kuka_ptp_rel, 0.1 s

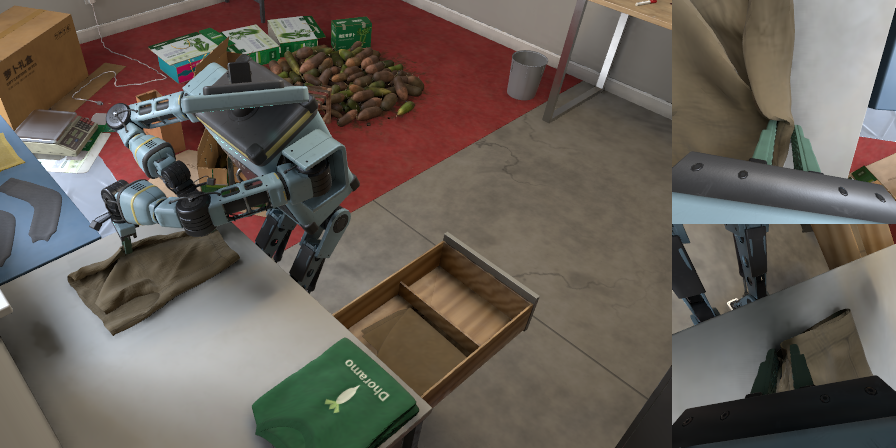R joints 92 50 -104 142 62 -47 -74, 238 -62 199, -15 58 -80, 27 80 54, 18. L joints 107 -16 -99 59 81 -78 67, 491 -155 204, 9 -1 -100, -16 -99 -1, 22. Torso joints 412. Base. Camera 913 1280 1558, -50 -54 -68, -75 66 2

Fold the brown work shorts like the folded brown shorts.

R: PTP_REL {A1 0.35, A2 -0.28, A3 0.11, A4 0.01, A5 0.60, A6 -0.50, A7 0.28}
R: GRIP(58.1)
L: PTP_REL {A1 0.09, A2 0.05, A3 0.07, A4 0.10, A5 0.04, A6 -0.07, A7 0.03}
L: GRIP(58.0)
